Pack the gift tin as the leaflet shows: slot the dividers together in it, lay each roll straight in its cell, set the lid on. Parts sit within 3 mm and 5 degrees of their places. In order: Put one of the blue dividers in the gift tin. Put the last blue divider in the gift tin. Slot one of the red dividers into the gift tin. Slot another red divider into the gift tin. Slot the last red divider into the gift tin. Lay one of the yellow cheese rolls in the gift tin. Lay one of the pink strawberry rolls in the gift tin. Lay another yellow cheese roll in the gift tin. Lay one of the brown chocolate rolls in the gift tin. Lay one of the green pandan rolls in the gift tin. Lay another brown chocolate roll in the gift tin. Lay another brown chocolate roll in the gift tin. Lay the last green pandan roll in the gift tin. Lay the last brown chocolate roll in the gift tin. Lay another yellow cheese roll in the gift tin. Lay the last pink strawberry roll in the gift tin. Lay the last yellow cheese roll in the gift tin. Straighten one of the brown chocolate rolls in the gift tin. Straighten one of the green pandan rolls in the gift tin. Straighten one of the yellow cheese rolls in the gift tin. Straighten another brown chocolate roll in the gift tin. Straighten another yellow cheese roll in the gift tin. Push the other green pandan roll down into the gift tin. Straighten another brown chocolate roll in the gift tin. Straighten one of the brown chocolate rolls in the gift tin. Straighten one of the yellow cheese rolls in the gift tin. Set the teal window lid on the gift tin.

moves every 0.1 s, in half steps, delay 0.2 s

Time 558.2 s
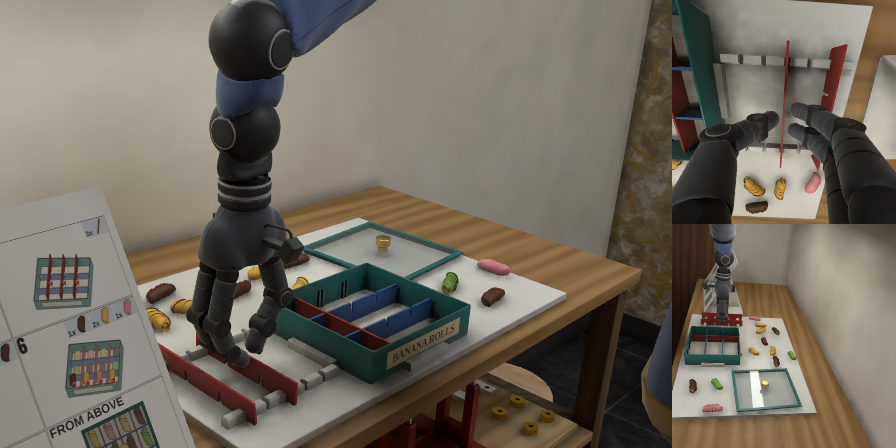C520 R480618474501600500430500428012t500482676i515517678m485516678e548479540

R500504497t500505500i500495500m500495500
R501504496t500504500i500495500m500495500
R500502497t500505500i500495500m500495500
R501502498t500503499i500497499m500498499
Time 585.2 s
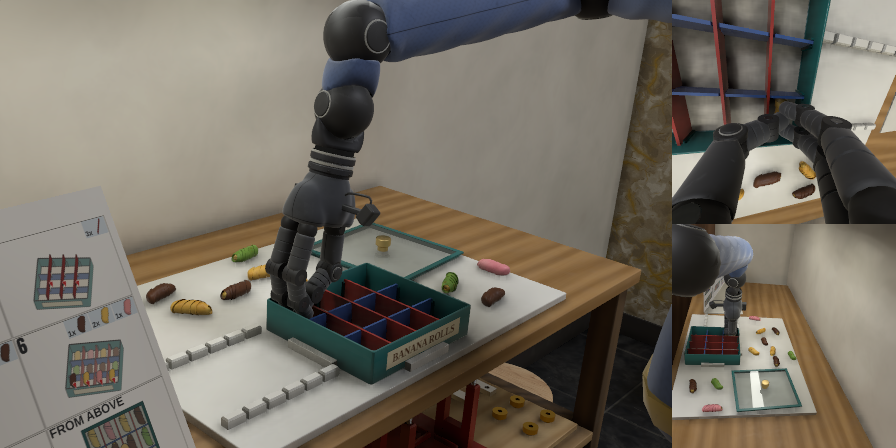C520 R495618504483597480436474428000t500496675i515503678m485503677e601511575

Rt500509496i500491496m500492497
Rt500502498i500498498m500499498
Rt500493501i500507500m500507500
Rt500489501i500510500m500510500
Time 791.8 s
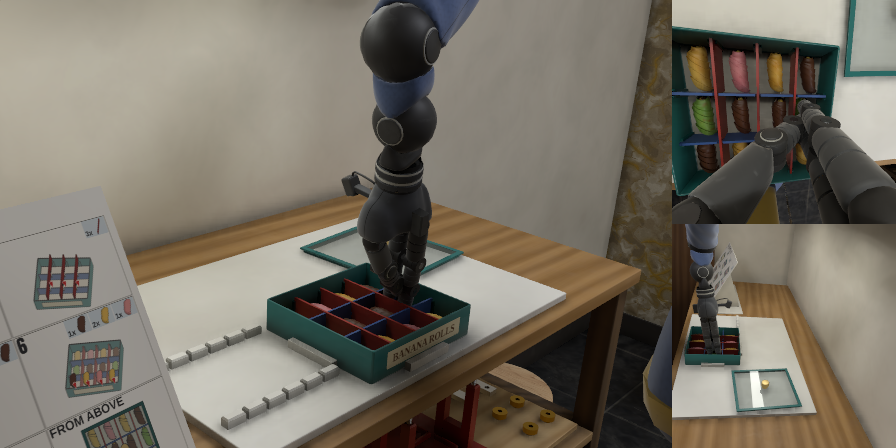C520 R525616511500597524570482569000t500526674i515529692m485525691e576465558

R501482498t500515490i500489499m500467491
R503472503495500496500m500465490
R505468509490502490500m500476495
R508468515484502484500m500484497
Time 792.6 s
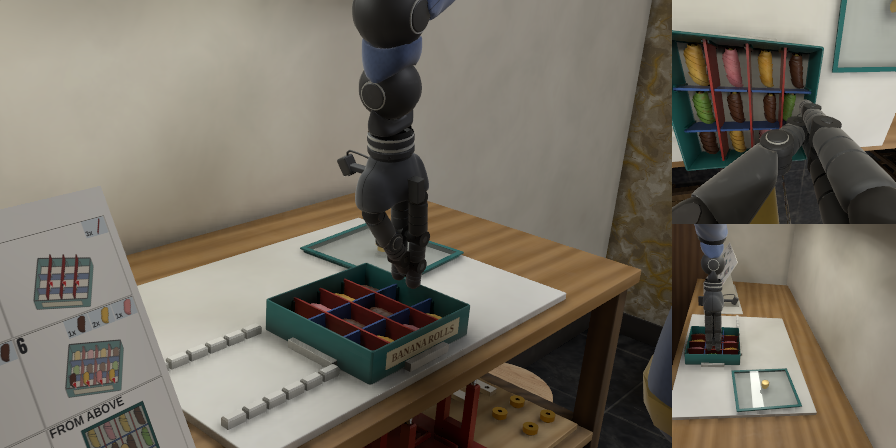C520 R527608514511599513569483571000t500526674i515530692m485527691e583461561

Rt500517485i500490499m500489499
R498500496i500490499m500490499
R492510488506500505500t500519483m500491499
R485522480513500513500e469512487
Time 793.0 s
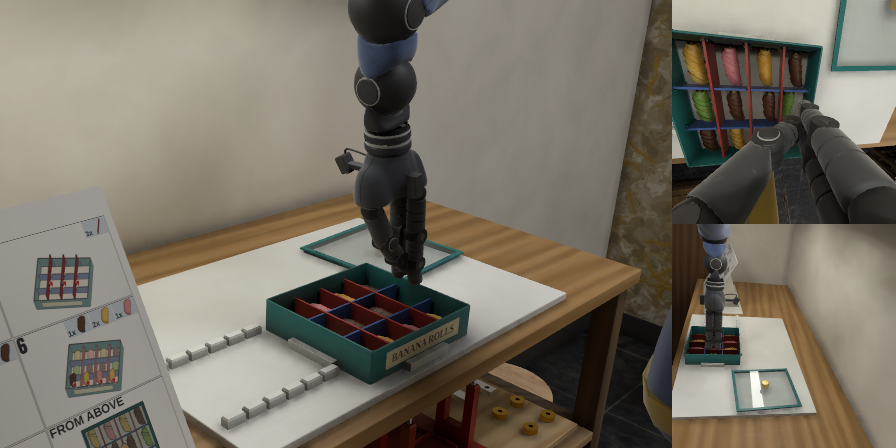C520 R527608514512598513569482571000t500524674i515529692m485527692e584461561

R488528480514500514500t500518483i500491499m500492499e464512483
R494524485513500513500t500522480i500492499e475518492
R499518492t500520481m500493499e487520500
R500510497e496514502
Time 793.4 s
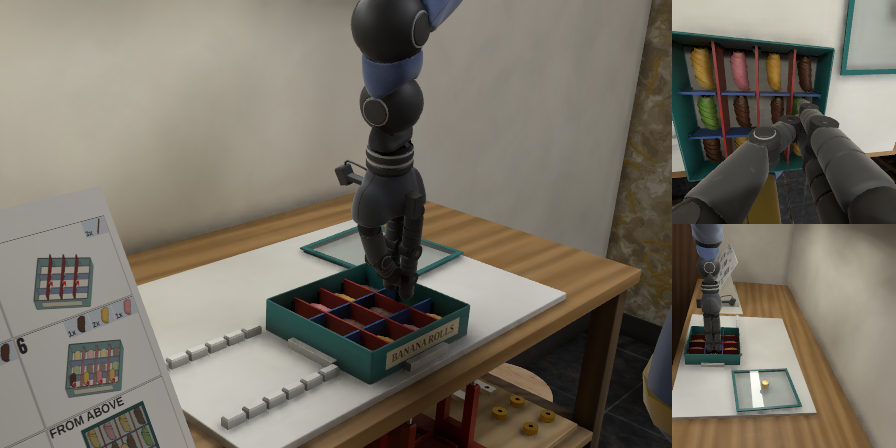C520 R524613511505598520570482569000t500523673i515528692m485526692e578462559

hold
R500500497t500523479
R501498498t500523481m500493499
R503498500t500524482i500492499
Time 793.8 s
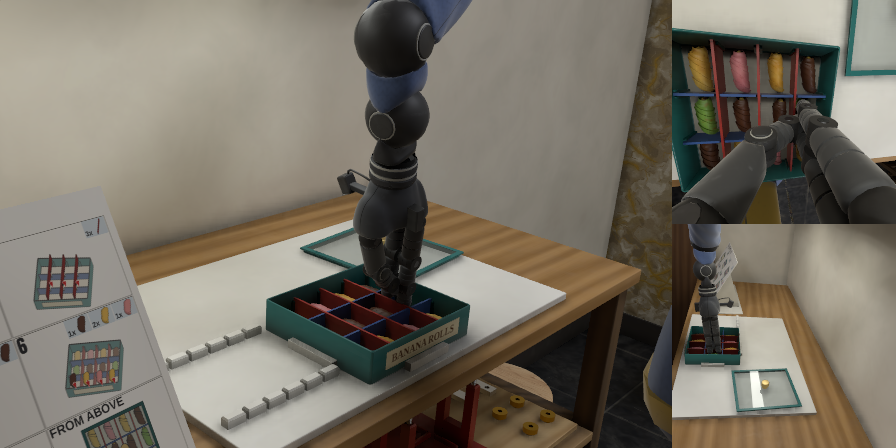C520 R524615511503598522570483569000t500522673i515527691m485526691e576464558

R504498501t500525482m500492499
R506498502t500524483i500491499
Rt500524482m500491499
Rt500526480m500490498
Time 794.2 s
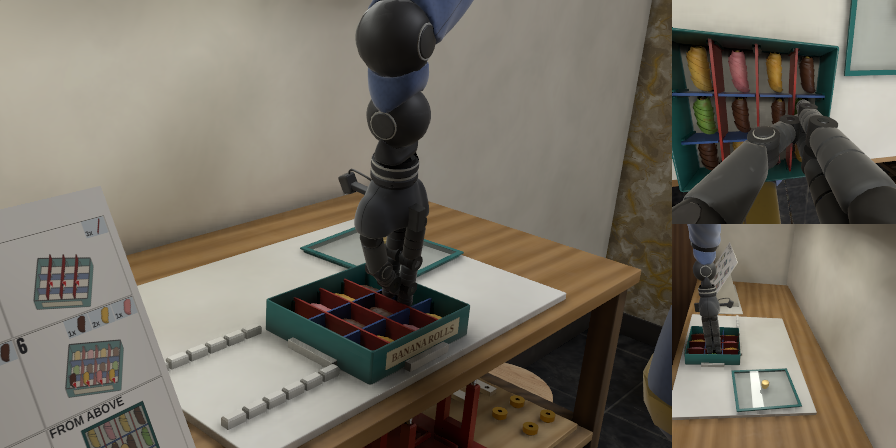C520 R525615512503598522570483569000t500523674i515527692m485526691e577464558

R500494497t500526481i500489499
R498490496
R496490492t500524483
R495494491t500522484
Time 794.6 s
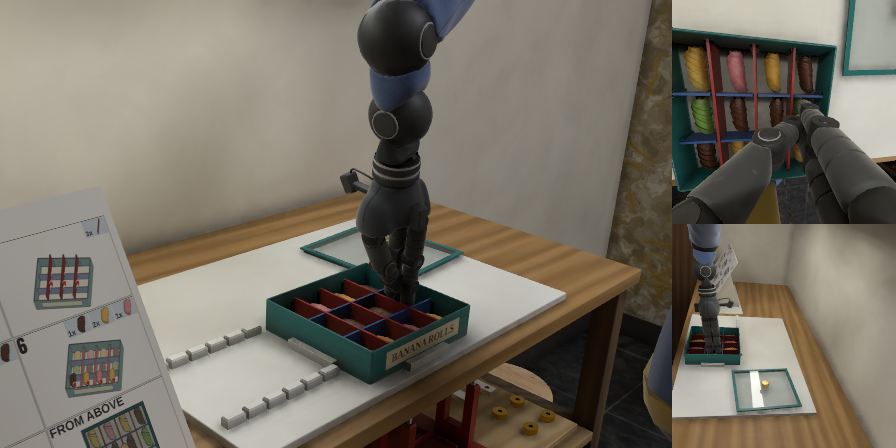C520 R525615512503598522570483569000t500525674i515529692m485528692e577464559

R495502493t500522483i500489499
R497508497t500520485
Ri500490499
Rt500520484m500488499
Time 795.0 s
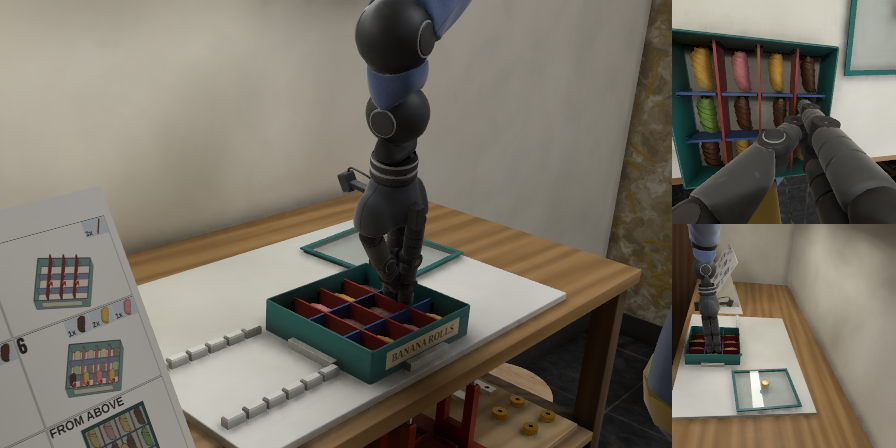C520 R524615511503598522570483569000t500525674i515529692m485529692e576464558

R504498498t500521484
R504498501i500489499
R504498501i500489498
R504498501t500522484i500489499m500486498
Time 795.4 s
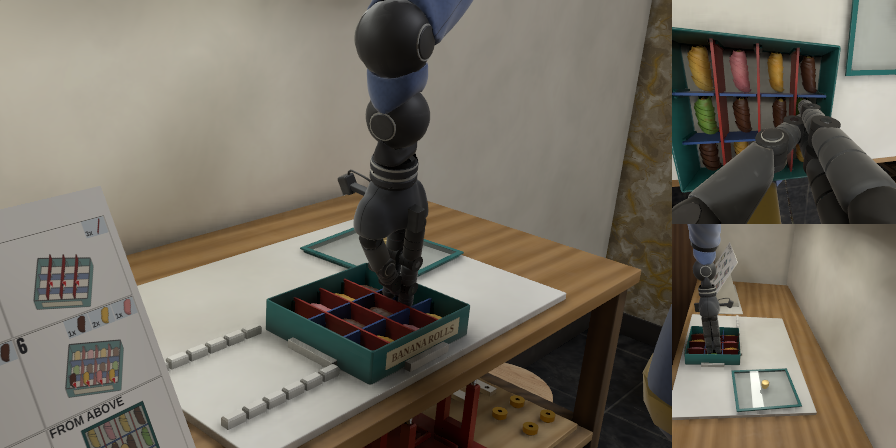C520 R524615511503598522570483569000t500526674i515529692m485528692e576465558

Ri500490499m500487498
R501496498t500521485i500494500
R500492497i500489499
R498488496t500520486i500488499
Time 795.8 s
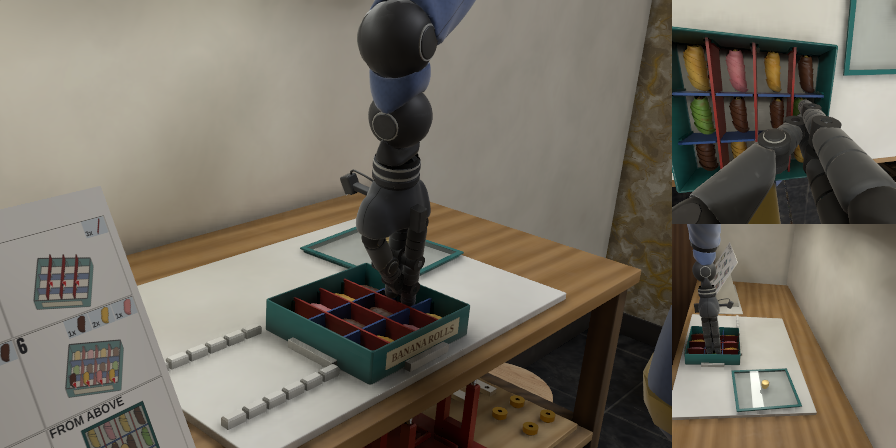C520 R525615512502598522570483569000t500526674i515530692m485529692e577465559

R495490493t500521485i500489499
R494496492t500520486m500486498
R495504493t500518488m500487497
R498508496t500519487i500490499
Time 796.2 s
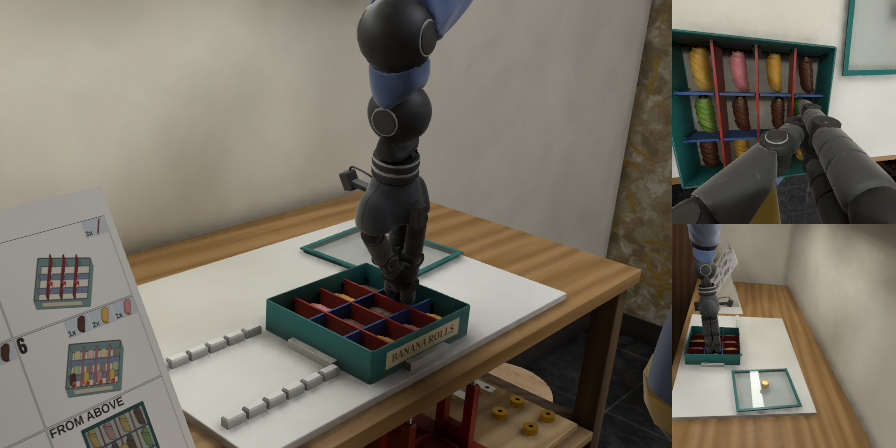C520 R524614511503598522570483569000t500526674i515530692m485530692e577464559

Rt500516488m500488496
R501500498t500515489i500489499m500490497
R503498500t500516489m500489498
R504498501t500518488i500488499m500487498
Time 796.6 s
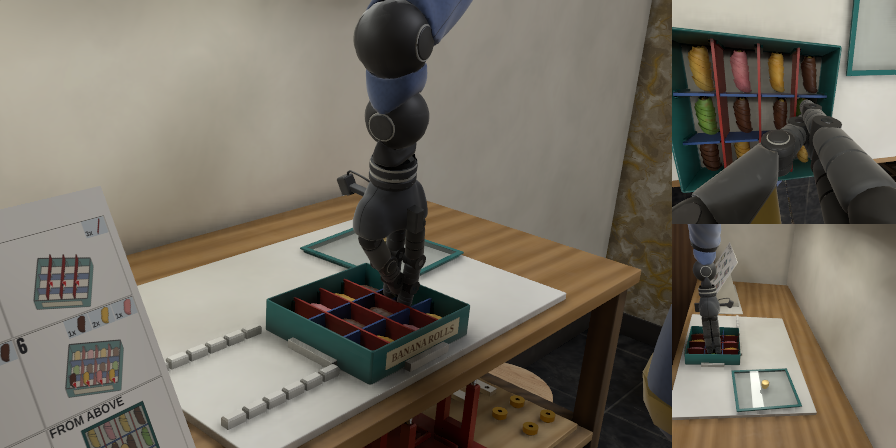C520 R524615511503598522570483569000t500528673i515532692m485527690e576465558

R504498501
R504498501t500517488m500488498
Ri500488499m500490499
R501496498m500488499
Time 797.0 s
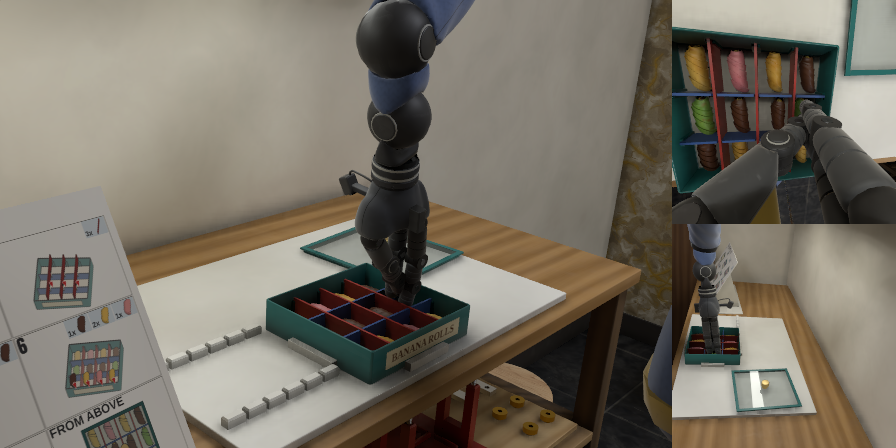C520 R525616512502598522570483569000t500528673i515532692m485526690e577465559

R500492497m500489499
R500486497
R500480500497500495500m500490499
R503476505492500491500
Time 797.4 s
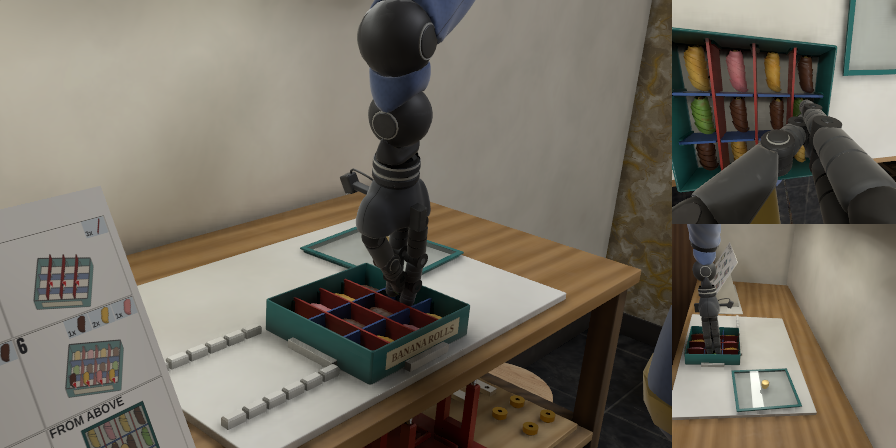C520 R525615512503598522570483569000t500528673i515531692m485527691e577465559

R506470508487500487500e528482510
R506466508486500486500t500516489i500489498m500490499
R503474505490500490500i500489497
hold
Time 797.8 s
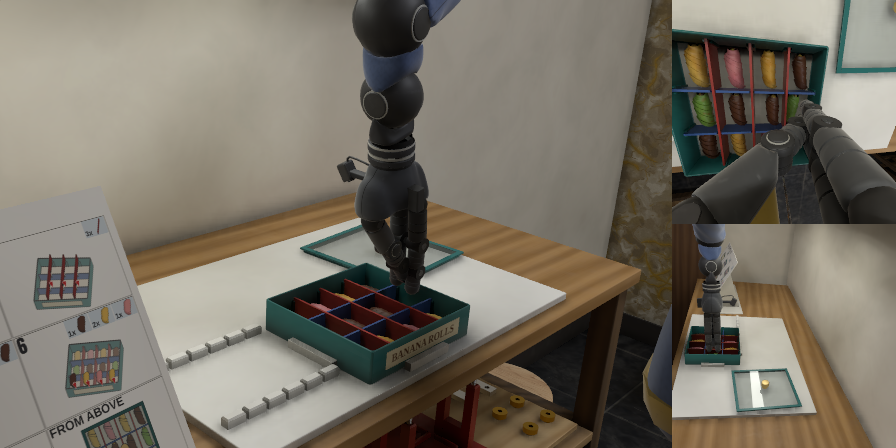C520 R526610513509598516569482570000t500528673i515531692m485528691e581462560

R500498497m500491499
Rt500515489i500485496m500491499
R498500496498500499500t500514489m500491499
R492510491492500494500i500481496
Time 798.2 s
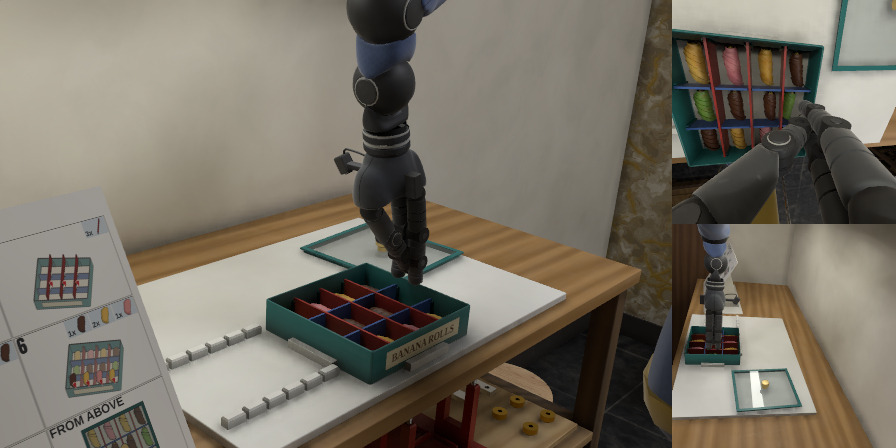C520 R526608514513598513568482571000t500529672i515528690m485529691e583460561

R486522486486500486500t500514487i500482497m500492500
R483528486484500482500t500516485i500488499
R486526491486500486500i500489500m500493500
R494520495492500491500t500518484m500496500
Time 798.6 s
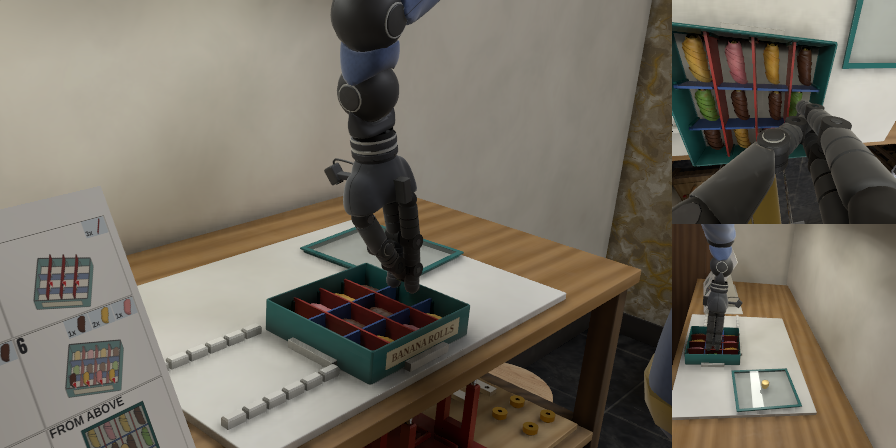C520 R525611512519598506567483572000t500527673i515526690m485529692e581463560

R500514497t500519482i500489500m500494499
R500506497500500500500t500520482m500491499
Rt500522482i500488499m500492499
R503498500t500520484i500485498m500489499
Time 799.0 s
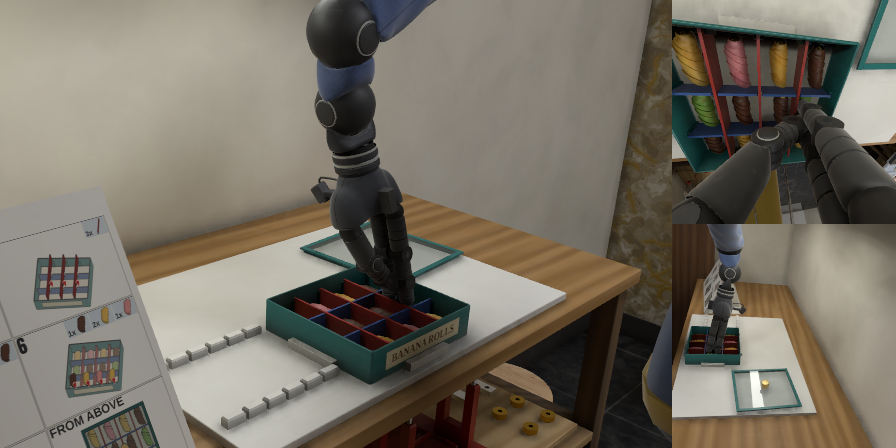C520 R523615511525597501566482573000t500525673i515528692m485528692e577468560

R504498501t500520485i500486498
R506498502t500523483i500481497m500490499
R506498502i500480496m500488498
Rt500522484i500479496
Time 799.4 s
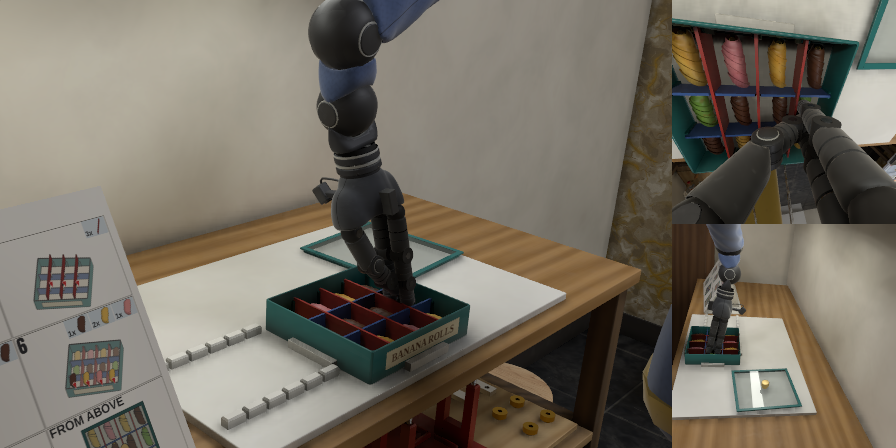C520 R524616512525597501566483573000t500525673i515527692m485528692e577469560

Ri500478495
R500492497t500521484i500480496
R500484497t500522484i500477495
R503478497506500505500t500522485i500478495
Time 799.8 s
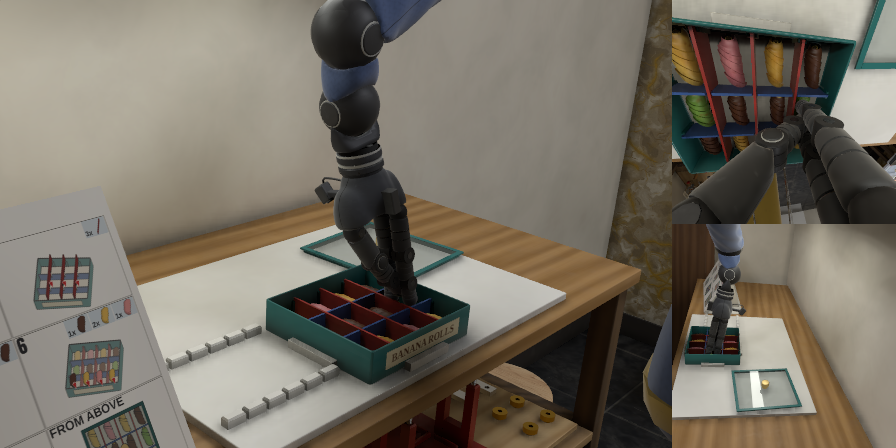C520 R525616512525597501566483573000t500525674i515525691m485529692e578469560

R507474501511500512500t500523484i500488498
R510470503514500517500t500521485i500491499e526466503
R512468505516500518500t500519487i500491499e524466502
R509476502513500513500
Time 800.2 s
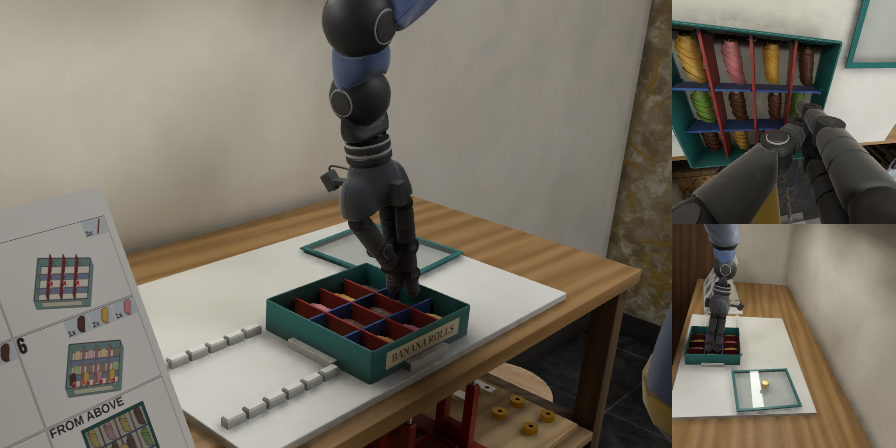C520 R525611513519598506567483572000t500527674i515526691m485531692e580465561

Rt500520486i500489499
Rt500518487
Rt500518488i500490499
R498500496t500519487i500493499m500485497
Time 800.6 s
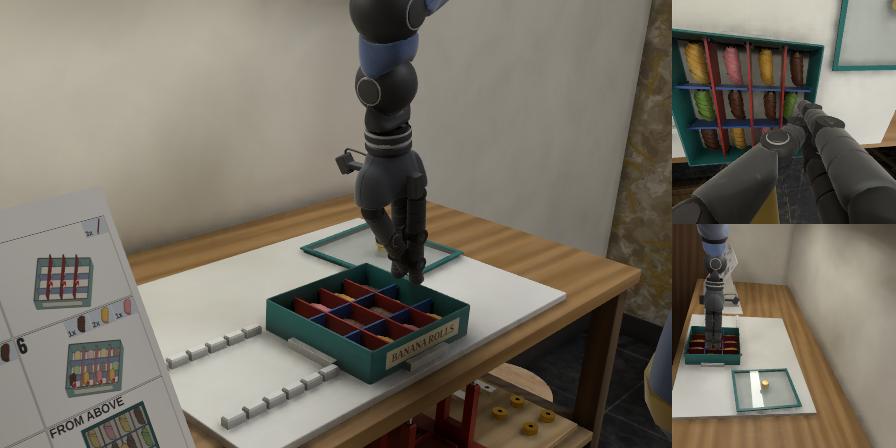C520 R527608514512599512569483571000t500527674i515528692m485531692e583460561

R492510488508500506500i500492499m500486497
R485522480514500511500t500516489i500493499m500486496
R487526479515500513500t500515490i500490499m500488496
R493526484511500512500t500515490i500490499m500486496
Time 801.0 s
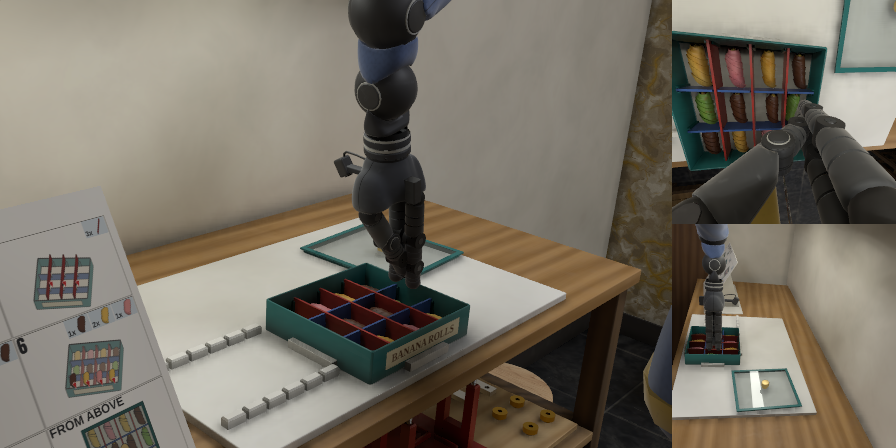C520 R525610513509598515569483570000t500528673i515530692m485529692e582460560

R499518492506500508500i500490499
R500510497m500487498
R500504497t500513490i500490499m500487499
Rt500513489m500488499
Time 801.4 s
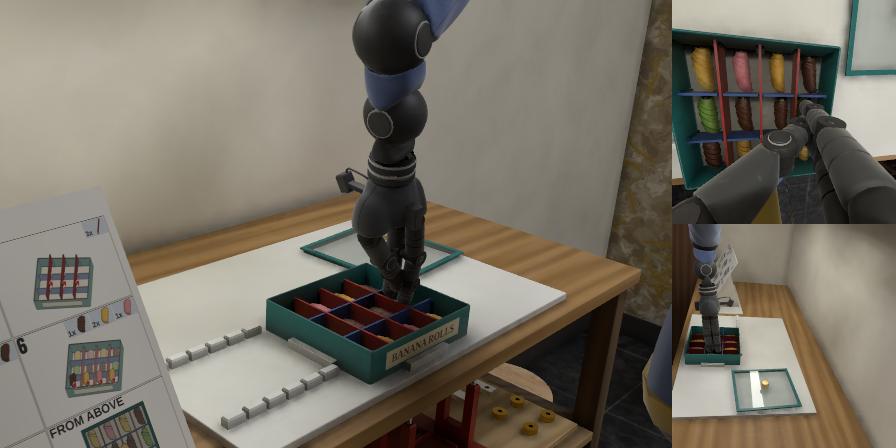C520 R524615511503598522570482569000t500529672i515531692m485527690e576464558

R501498498t500513488m500483498
R504498501t500515486i500492500m500486499
R507498504t500516485m500487499
R507498504t500518483i500492499m500490499
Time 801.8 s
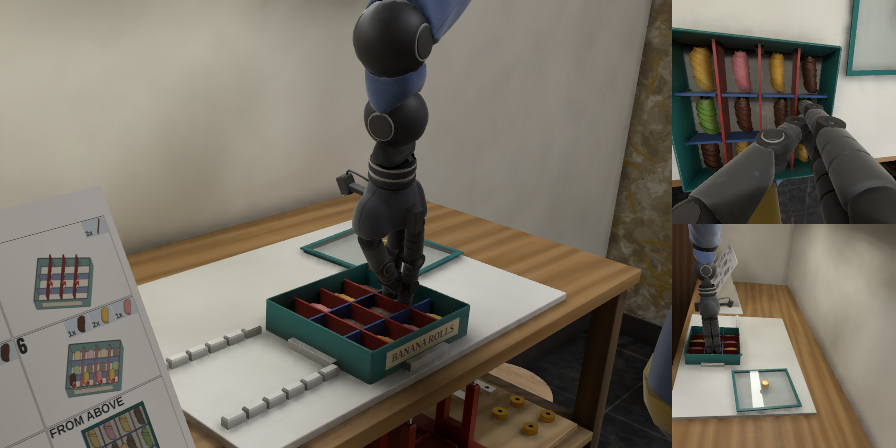C520 R524615511503598522570482569000t500527673i515530692m485527691e576465558

Rt500519484i500491499
R503496500t500523481i500491499m500488499
R500494497t500521484m500490499
R498492496t500522483i500491499m500487498
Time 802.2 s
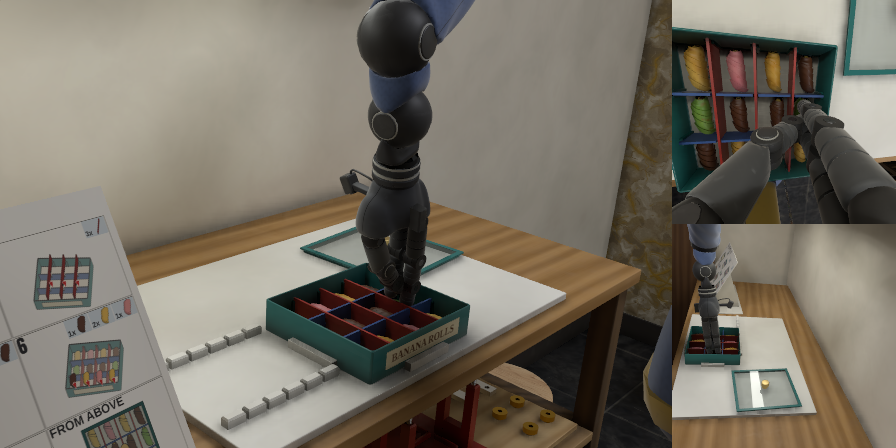C520 R525615512503598522570483569000t500525673i515528692m485526691e577465559

R494492492t500523482i500490498m500488498
R492494488t500521485i500490499m500487498
R492500491t500521483m500491499
R497506495t500519484m500492499
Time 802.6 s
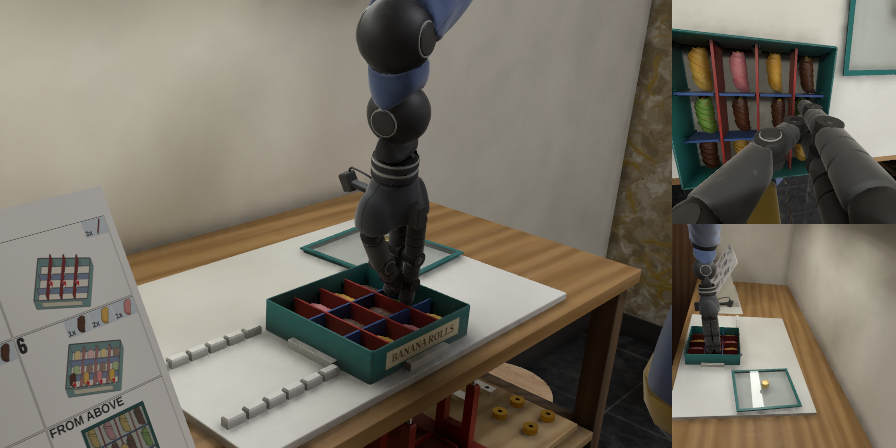C520 R524614511503598522570483569000t500527673i515529691m485528691e577464558

Rt500518484i500490499m500492499
R501502498
R503498500t500519482
R506498502t500519481i500491499m500493500
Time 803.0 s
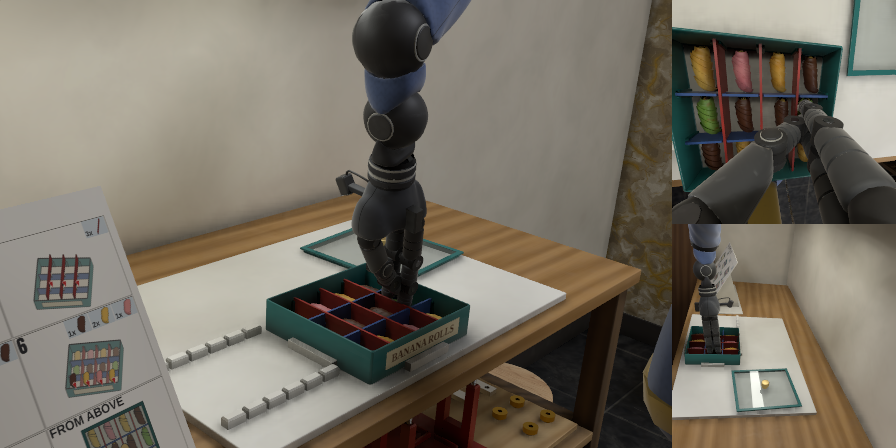C520 R524615510503598522570482569000t500527673i515530692m485528691e575465558

R507498504t500519483i500491499m500493500
R507498504t500521483i500490499
Rt500523482m500489498
R501496498t500520485i500490498m500484498
